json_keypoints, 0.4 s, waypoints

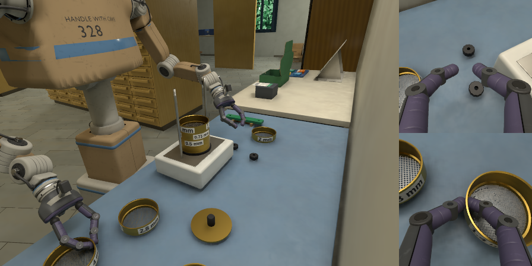R 239 -382 23, 77 -20 -61, -19 -98 9, 0, tips 0 -6 145, 0 7 146. L 489 164 107, 62 -54 -57, -66 -75 0, 17, tips 0 17 146, 0 -17 147. Base. Camera 617 -617 461, -31 84 -44, 95 32 -6
{"right": {"points": [146.3, -357.7, 95.3, 240.6, -371.9, 21.8, 236.9, -391.5, 23.6], "thumb": [0.0, -5.9, 144.8], "index": [0.0, 6.5, 145.6]}, "left": {"points": [415.7, 229.0, 175.9, 477.1, 150.0, 107.1, 501.8, 178.1, 107.1], "thumb": [0.0, 17.3, 146.2], "index": [0.0, -16.8, 147.2]}, "base": [0.0, 0.0, 0.000]}

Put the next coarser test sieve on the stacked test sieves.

{"right": {"points": [146.2, -357.8, 101.0, 240.6, -372.1, 27.6, 236.8, -391.7, 29.4], "thumb": [0.0, 19.3, 128.3], "index": [0.0, -31.8, 117.9]}, "left": {"points": [415.5, 228.7, 175.8, 477.0, 149.8, 107.1, 501.6, 177.8, 107.0], "thumb": [0.0, 16.4, 146.4], "index": [0.0, -16.1, 146.3]}, "base": [-0.1, -0.1, 0.000]}
